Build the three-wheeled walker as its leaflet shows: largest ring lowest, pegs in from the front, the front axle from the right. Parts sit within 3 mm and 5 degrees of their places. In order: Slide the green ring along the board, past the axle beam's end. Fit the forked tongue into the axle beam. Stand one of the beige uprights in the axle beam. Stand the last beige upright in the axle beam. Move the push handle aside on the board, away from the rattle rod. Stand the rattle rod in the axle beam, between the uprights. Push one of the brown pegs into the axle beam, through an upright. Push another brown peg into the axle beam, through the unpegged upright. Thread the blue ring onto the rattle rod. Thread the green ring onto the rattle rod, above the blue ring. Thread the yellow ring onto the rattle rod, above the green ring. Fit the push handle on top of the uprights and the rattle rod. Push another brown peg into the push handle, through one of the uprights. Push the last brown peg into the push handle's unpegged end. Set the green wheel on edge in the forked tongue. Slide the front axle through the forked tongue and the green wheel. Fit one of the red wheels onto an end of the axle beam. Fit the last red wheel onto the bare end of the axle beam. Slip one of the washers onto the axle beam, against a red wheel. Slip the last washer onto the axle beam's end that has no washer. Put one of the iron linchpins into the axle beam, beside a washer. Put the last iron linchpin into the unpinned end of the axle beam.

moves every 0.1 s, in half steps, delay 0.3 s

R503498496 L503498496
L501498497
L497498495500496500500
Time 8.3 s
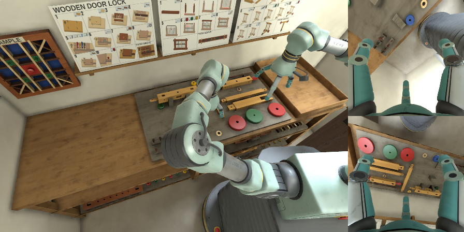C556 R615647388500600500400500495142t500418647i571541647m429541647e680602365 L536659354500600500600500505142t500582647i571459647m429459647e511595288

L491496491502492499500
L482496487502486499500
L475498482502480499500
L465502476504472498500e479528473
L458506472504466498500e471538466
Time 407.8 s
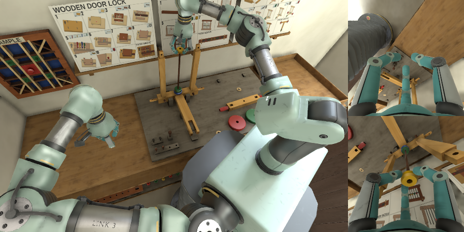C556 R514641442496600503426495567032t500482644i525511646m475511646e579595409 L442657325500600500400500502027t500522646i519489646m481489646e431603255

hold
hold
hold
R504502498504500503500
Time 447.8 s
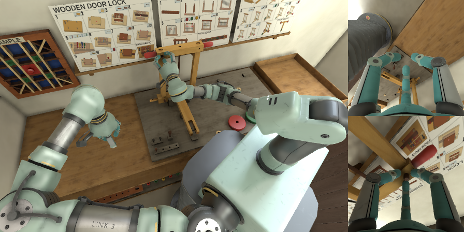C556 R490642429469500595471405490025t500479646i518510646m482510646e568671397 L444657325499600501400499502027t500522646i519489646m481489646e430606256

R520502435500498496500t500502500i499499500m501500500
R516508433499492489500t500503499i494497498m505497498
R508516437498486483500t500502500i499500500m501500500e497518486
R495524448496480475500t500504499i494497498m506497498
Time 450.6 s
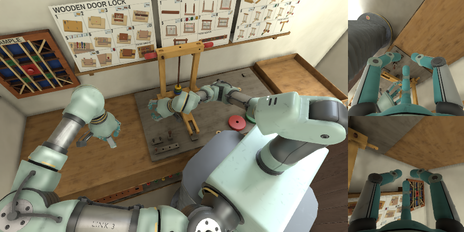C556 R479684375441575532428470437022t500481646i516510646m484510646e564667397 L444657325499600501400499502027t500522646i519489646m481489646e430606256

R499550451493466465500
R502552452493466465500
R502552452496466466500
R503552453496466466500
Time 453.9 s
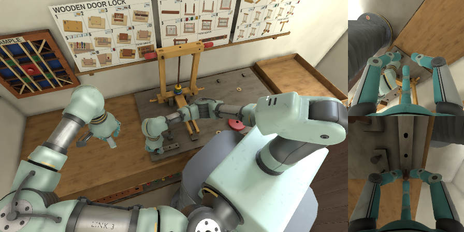C556 R480730347500600500479500402019t500483646i515509646m484509646e544676377 L444657325499600501400499502027t500522646i519489646m481489646e430606256

Rt500505500i496497500m504498500
Rt500503498i496497497m504498497
Rt500506496i490494494m509494494
Rt500510494i486492491m513492492
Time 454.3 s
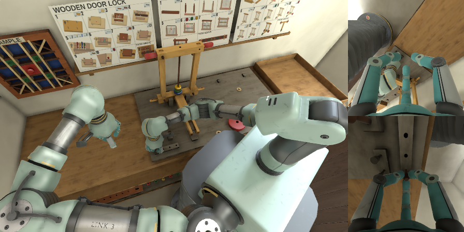C556 R480730347500600500479500402011t500488647i512507647m487508647e544676377 L444657325499600501400499502027t500522646i519489646m481489646e430606256

Ri487493492
Rt500509495
hold
hold
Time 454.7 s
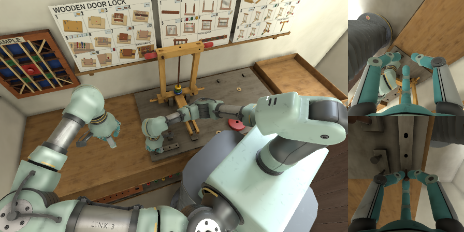C556 R480730347500600500479500402009t500489646i511506646m488507646e544676377 L444657325499600501400499502027t500522646i519489646m481489646e430606256

R503488501
R503480501
R503468501
R504462498
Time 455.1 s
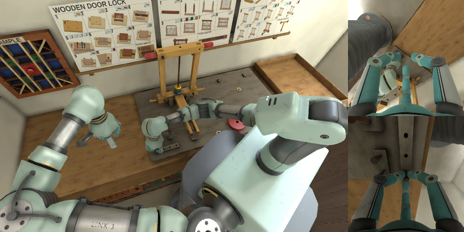C556 R480730347500600500479500402009t500489646i511506646m488506646e544676377 L444657325499600501400499502027t500522646i519489646m481489646e430606256

R504456498
R504450498
R503436501
R503424501
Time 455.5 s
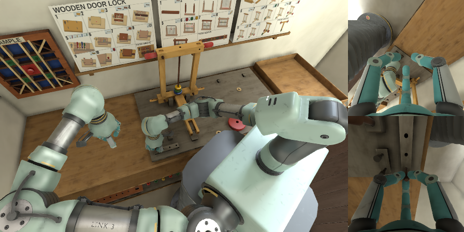C556 R480726347500600500479500402009t500489646i511506646m488506646e543673379 L444657325499600501400499502027t500522646i519489646m481489646e430605256

R503436501
R504460498
Rm513494493
hold
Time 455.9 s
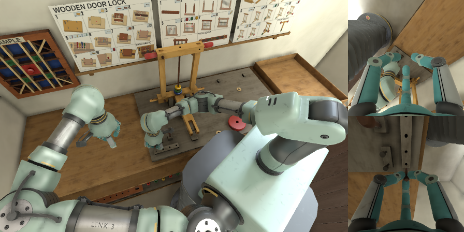C556 R480716347500600500479500402009t500489646i511506646m488506646e541665383 L444657325499600501400499502027t500522646i519489646m481489646e430605256

hold
hold
B498501495
B493502482
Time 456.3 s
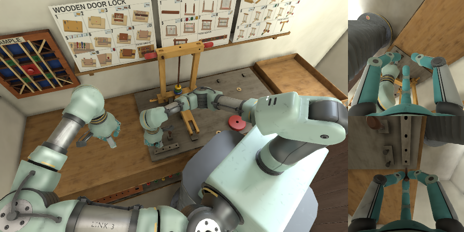C556 R481713347500600500479500402009t500489646i511506646m488507646e540663383 L444657325499600501400499502027t500522646i519489646m481489646e430605256

B487505464
L507496496500500500500 B481508448
L509494495 B477509438
B476509436
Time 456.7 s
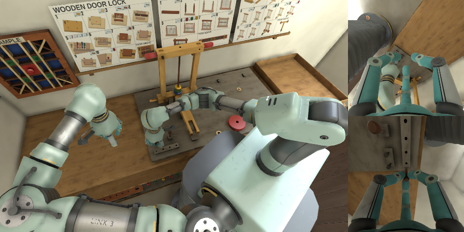C556 R485714349500600500474500403009t500489646i511506646m488507646e546663382 L446657329500600500400500507027t500522646i519489646m481489646e431605260

B478508442
B483507455
B491504474
hold
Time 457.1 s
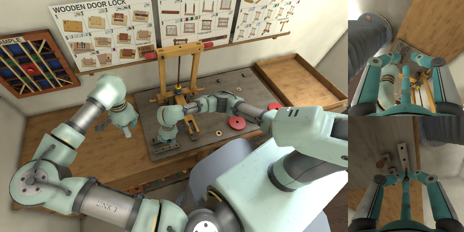C556 R502713351500600500458500409008t500489646i511506646m488507646e568663374 L461656338500600501403499524027t500522646i519489646m481489646e433605274

hold
hold
hold
hold
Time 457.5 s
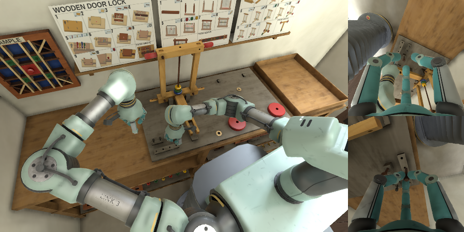C556 R505713352500600500454500411008t500489646i511506646m488507646e573663371 L464657342500600500404500529027t500522646i519489646m481489646e434606279

hold
hold
Rm514495493
hold
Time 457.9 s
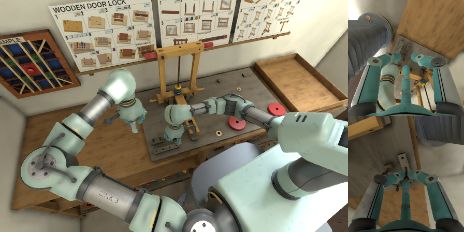C556 R506713352500600500454500411008t500489646i511506646m488507646e573663372 L465657341500600501404500529027t500522646i519489646m481489646e433605278

hold
hold
hold
hold
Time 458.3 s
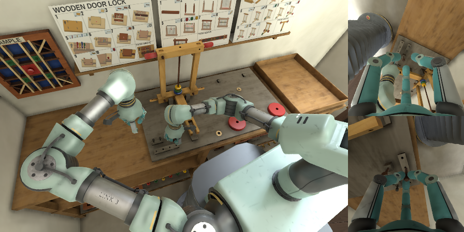C556 R506713352500600500454500411008t500490646i511506646m488507646e573663372 L464657342500600500404500529027t500522646i519489646m481489646e434606278

R507484512505502504500
R512470527511502508500
R518444551522504516500
R526426570532506522500
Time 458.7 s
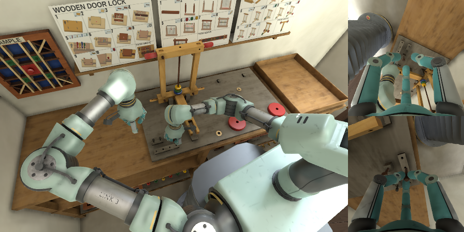C556 R506713353500600500454500411008t500490646i511506646m488507646e573663372 L464657341500600501404500529027t500522646i519489646m481489646e433606278

R532414582538508525500
R539412586541508526500e560462541
R540414585541510526500e562468535
R541416582541510526500e563474530
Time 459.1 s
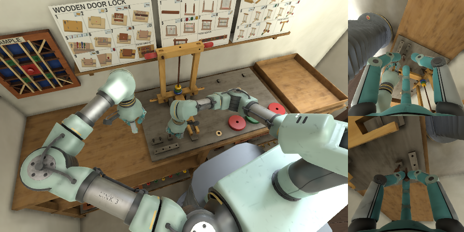C556 R509703363490598515451508413008t500490646i511506646m488507646e580657378 L464657341500600500404500529027t500522646i519489646m481489646e433606278

R542418580541510526500e564474527
R544420579541510526500e564480523
R547422577542510523500e565486520
R549424576542510523500
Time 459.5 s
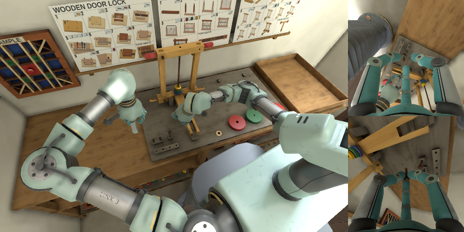C556 R514690377477590537445520419008t500490646i511506646m488507646e590652384 L464657341500600501404500529027t500522646i519489646m481489646e433606278

R548426574543512522500
R548428574543512522500
R547430572543512522500
R548430574543512522500i487494493m513494493
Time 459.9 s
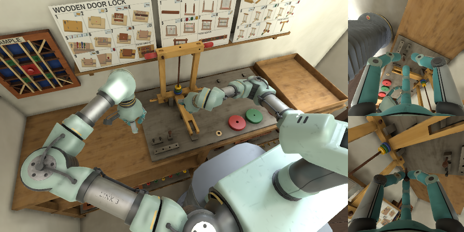C556 R521678390469576558437529428008t500490646i511506646m488507646e601649387 L464657341500600501404500529027t500522646i519489646m481489646e433606278

R548430574543512522500
R548430574543512522500
R546432575543510522500
R545432573545510521500
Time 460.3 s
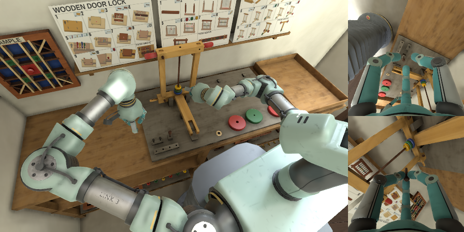C556 R528666403465556576429537440009t500490646i511507646m488507646e610649388 L464657341500600501404500529027t500522646i519489646m481489646e433606278

R545432576544510520500
R543432577544512520500
R539430579544510520500
R537434573543510518500
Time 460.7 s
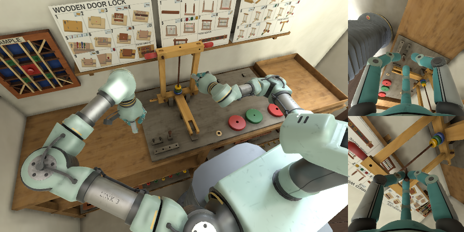C556 R535655416465532588421540454009t500490646i511507646m488507646e621649388 L465657341500600501404500529027t500522646i519489646m481489646e433606278

R530444561535508515500
R523458544526506511500
R513474525
R507486510508502503500
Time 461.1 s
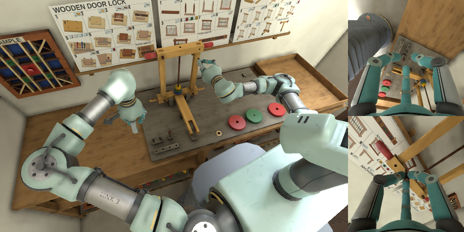C556 R541644429468507595415541468009t500490646i511507646m488507646e628646387 L465657341500600500404500529027t500522646i519489646m481489646e433606278

R503494501
hold
hold
hold
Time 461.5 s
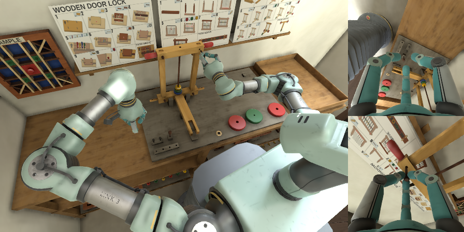C556 R542641432470500595413541472009t500490646i511507646m488507646e630645387 L465657341500600500404500529027t500522646i519489646m481489646e433606278

hold
R501498497
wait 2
R499498498i488492492m512493493
R498498501500498500500
R496498505
R496496509
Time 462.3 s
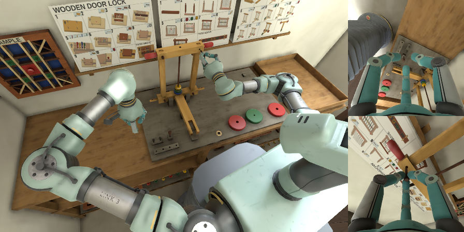C556 R542641432470500595413541473008t500490646i511507646m488507646e629645387 L465657341500600500404500529027t500522646i519489646m481489646e433606278

R497496511
R497496511
R497496511
R497496511
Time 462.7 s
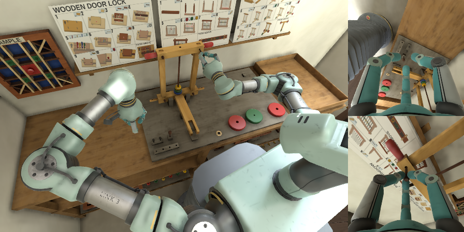C556 R541641433469500595413541472008t500489646i511506646m488506646e629645387 L465657341500600500404500529027t500522646i519489646m481489646e433606278

R497496511
R498498510
R498498510
R497498511
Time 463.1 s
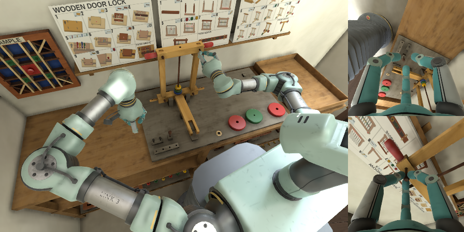C556 R541641436469500595413541472008t500489646i511506646m488506646e629644388 L465657341500600500404500529027t500522646i519489646m481489646e433606278

R497496511
R497496511
R497498511
R497498511
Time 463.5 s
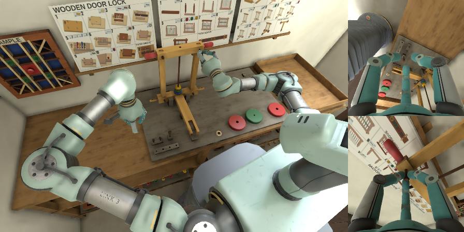C556 R540641438469500595413541472008t500489646i511506646m488506646e628643388 L465657341500600500404500529027t500522646i519489646m481489646e433606278

R497498511
R497498511
R497498511
R497496511
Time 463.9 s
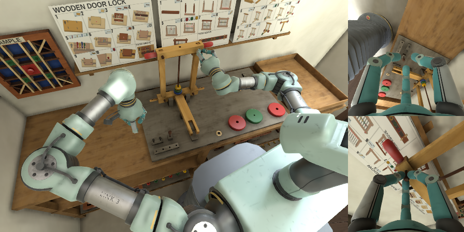C556 R539641440469500595413541472008t500489646i511506646m488506646e628643388 L465657341500600500404500529027t500522646i519489646m481489646e433606278

R497496511
R498496513
R498498513
R497498511
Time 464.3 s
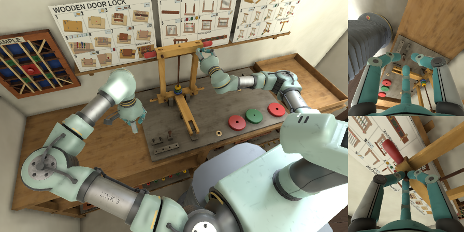C556 R538641442469500595413541472008t500489646i511506646m488506646e627642388 L465657341500600500404500529027t500522646i519489646m481489646e433606278

R497496508
hold
hold
hold
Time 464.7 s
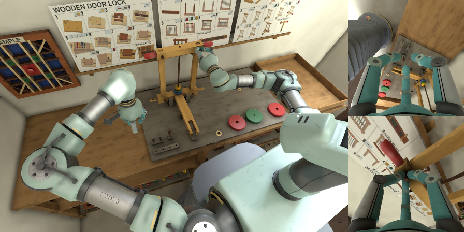C556 R538642444469500595413541472008t500489646i511506646m488506645e627642388 L465657342500600500404500529027t500522646i519489646m481489646e433606278

Rt500507496i491495495m509495495
Rt500502499i497498499m503498499
Rt500499500i501500500m499500500
Rt500498500i502501500m498501500
Rt500497500i503502500m498502500
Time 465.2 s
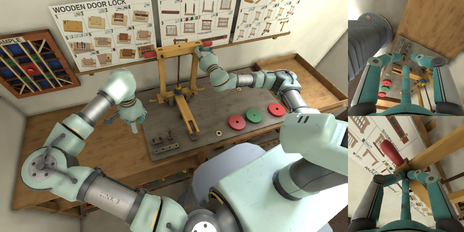C556 R538641445469500595413541472009t500488646i511506646m487506646e627642388 L465657341500600500404500529027t500522646i519489646m481489646e433606278

Rt500496500i503502500m497502500
Rt500493500i506504500m496503500
Ri506504500m497502500
Ri506504501
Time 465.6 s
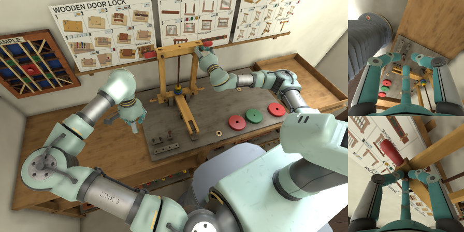C556 R538641445469500595413541472016t500485646i514507646m485508646e627642388 L465657341500600500404500529027t500522646i519489646m481489646e433606278

Ri505503502m499501501
hold
Ri501500500m500501500
Rt500504499i494496497m505498498
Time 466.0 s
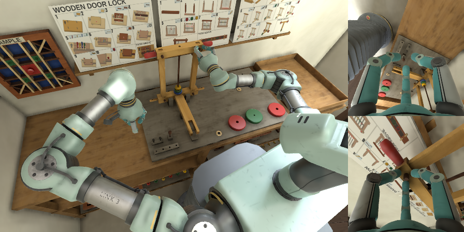C556 R538641445469500595413541472027t500479646i520512646m482510646e627642388 L465657341500600500404500529027t500522646i519489646m481489646e433606278

Rt500500501i497498499m500501500
R503498496t500499501m499501501
R507498487t500497501i500500501
R510498477
R512496467t500499500
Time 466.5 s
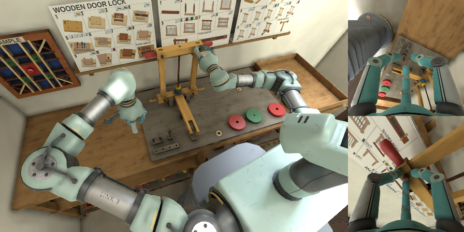C556 R538641445469500595413541472023t500481646i518510646m484509646e627642388 L465657341500600500404500529027t500522646i519489646m481489646e433606278

R513496464
hold
R505498484
hold
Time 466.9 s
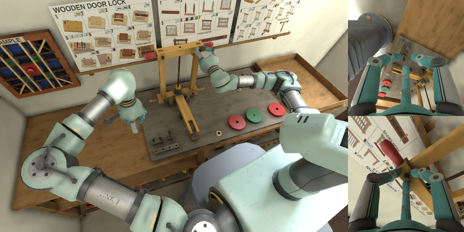C556 R539641441469500595413541472026t500479647i519510647m482510647e628643388 L465657342500600500404500529027t500522646i519489646m481489646e433606278

hold
hold
hold
R510502493496504502500t500492500i507504500m492504500
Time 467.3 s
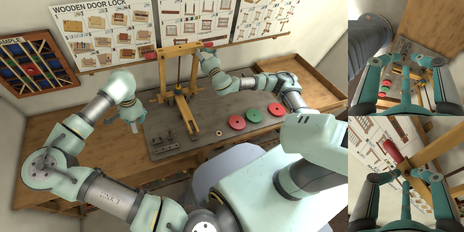C556 R540641439469500595413541472026t500479647i519510647m482510647e628644388 L465657341500600500404500529027t500522646i519489646m481489646e433606278

R519510488490508503500t500484500i514509500m485509500
R534524480480514506500t500477500i520512500m479512500
R550538474472520508500t500475500i523513500m477513500
R565548468467526511500t500474500i524514500m476514500e505538488
R574554468464528512500t500478500i521512500m479512500
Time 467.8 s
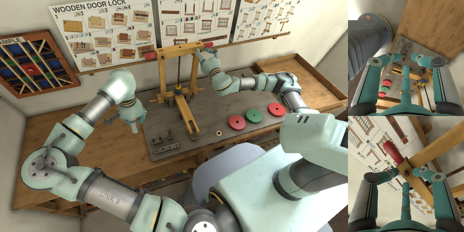C556 R541642438471502596412539473049t500467647i528516647m472516647e628646387 L465657341500600500404500529027t500522646i519489646m481489646e433606278

R581556469461530512500m487508499
R586556470461528512500t500494499
R590558473459528513500i502501499
R593558476459528513500
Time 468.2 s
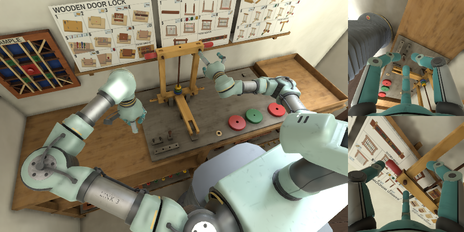C556 R551651434483519597407529478112t500436647i555532647m445532647e630652385 L465657341500600500404500529027t500522646i519489646m481489646e433606278

R599562477459528513500e547524477
R602564478459526513500
R604566479456524512500
R607566480456524512500
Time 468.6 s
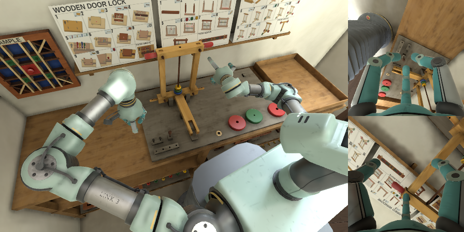C556 R566661430496540592403519487119t500432646i558534647m441534646e636659381 L465657341500600500404500529027t500522646i519489646m481489646e433606278

R610568481455522513500
R611572480455522513500
R613576479455520513500
R613578479454520511500
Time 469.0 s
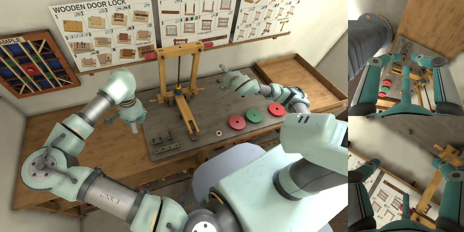C556 R582673426504560580401510497119t500432646i559534646m441534646e649658377 L465657341500600500404500529027t500522646i519489646m481489646e433606278

R612582477454518511500
R611584475455516510500
R608590470455516508500
R605592467455514508500
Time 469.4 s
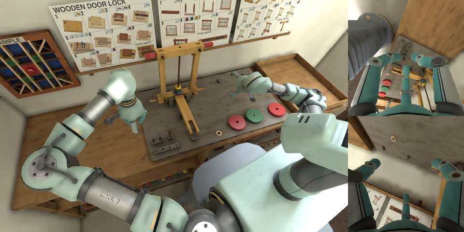C556 R601686423507578562400504507120t500432646i559534646m441534646e665653369 L465657342500600501404500529027t500522646i519489646m481489646e433606278

R599596464455512508500
R595598461455512505500
R590600457457510505500
R582596454461510503500
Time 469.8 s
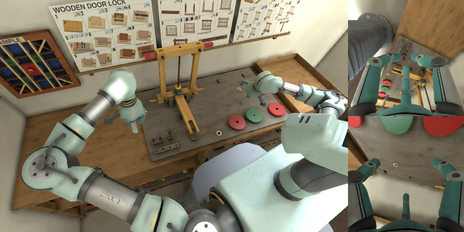C556 R618702418508592539401502515120t500432646i559534646m441534646e677648361 L465657342500600501404500529027t500522646i519489646m481489646e433606278

R564580459467506502500
R547560469476504501500
R525534480485502501500
hold
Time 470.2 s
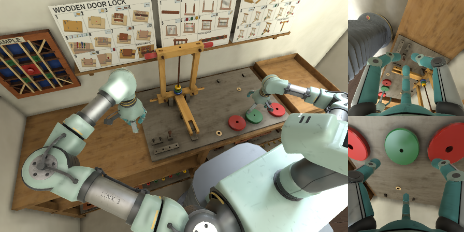C556 R632718411507598516402503520120t500432646i559534646m441534646e682646356 L465657342500600500404500529027t500522646i519489646m481489646e433606278

hold
hold
hold
hold
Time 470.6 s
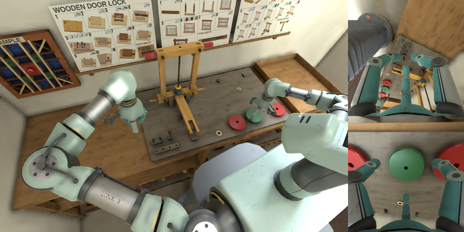C556 R636724408506600508402504520120t500432646i559534646m441534646e682647356 L465657342500600500404500529027t500522646i519489646m481489646e433606278

hold
hold
R497496499
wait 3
R502516499502500499500
R503536501
R503556501
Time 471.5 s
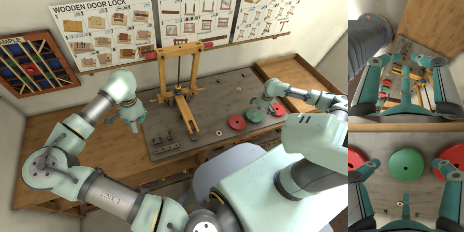C556 R636724408506600507402505521120t500432646i559534646m441534646e682647356 L465657342500600500404500529027t500522646i519489646m481489646e433606278

R504560503
R504554503
R504542500
R504526498
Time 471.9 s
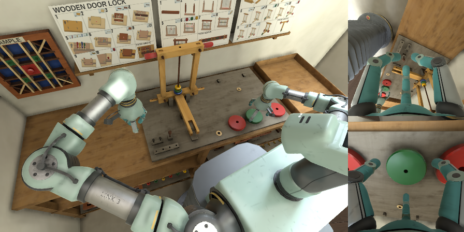C556 R636732408507599508402505521120t500432646i559534646m441534646e680651356 L465657342500600500404500529027t500522646i519489646m481489646e433606278

R501512497
hold
Rt500506500i496498500m504497500
Rt500507500i495497500m505497500
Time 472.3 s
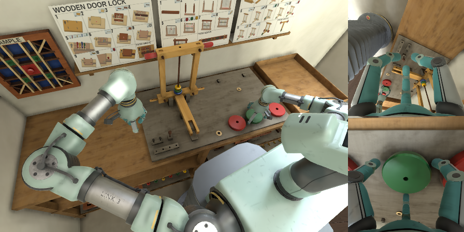C556 R637738409507599508402505521120t500432646i559534646m441534646e679654356 L465657342500600500404500529027t500522646i519489646m481489646e433606278

Ri495497500m505497500
Rt500502500i495497500m505497500
Rt500496500i495497500m505497500
Rt500500501i495497501m505497501
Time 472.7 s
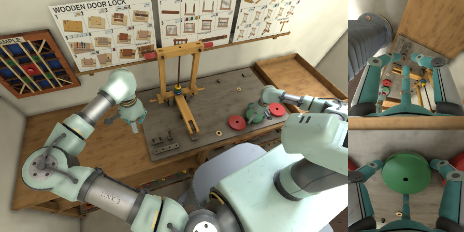C556 R637738409507599508402505521109t500438646i554531646m446531646e679655356 L465657342500600500404500529027t500522646i519489646m481489646e433606278

Rt500508501i486492501m514492501
Rt500517500i478488499m522488499
R501496497t500517500i476487498m524487498
hold
hold
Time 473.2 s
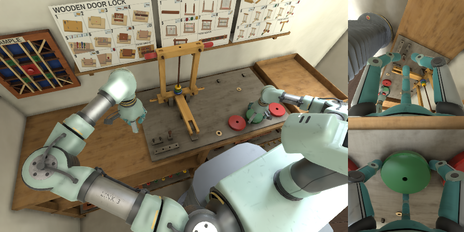C556 R637738409507599508402505521105t500438647i552529647m448529647e679655356 L465657342500600500404500529027t500522646i519489646m481489646e433606278

hold
R498482496
R497464495
R490442489498502501500
R476428481495502503500
R449430464483504511500
